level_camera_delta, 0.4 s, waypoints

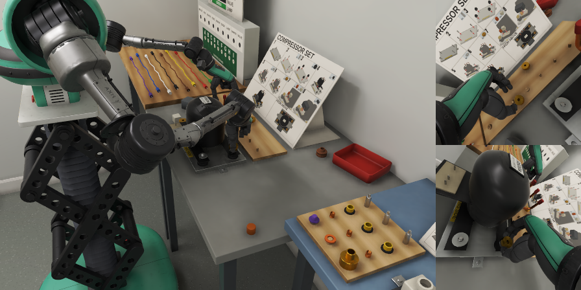R 44 626 962, 0 100 0, 4 0 100, 22, tips 15 27 124, 24 63 125, 6 65 125, -10 40 65, -22 39 59. L 20 608 1253, 0 100 0, -99 0 -10, 36, tips 15 -21 124, 24 -73 126, 6 -72 125, -10 -40 66, -22 -40 59. Base. Camera 1485, 0 55 84, 100 1 0

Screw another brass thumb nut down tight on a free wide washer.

R500500500500585500483t504523493i498490497m500488495r500500495l501501496 L500500500t500500500i500500499m500500500r500500500l501500500 B500500500
